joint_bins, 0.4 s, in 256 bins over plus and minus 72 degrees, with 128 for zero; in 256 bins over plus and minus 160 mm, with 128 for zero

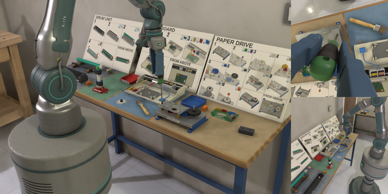R joints 34 13 119 -6 51 23, 374 -258 215, -8 -4 -100, 80 59 -9, 31. Torso joints 219. Base. Camera -819 -651 741, 83 31 -46, 32 -94 -6

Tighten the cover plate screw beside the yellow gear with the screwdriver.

131 133 121 134 134 195 51 128 128 128 128
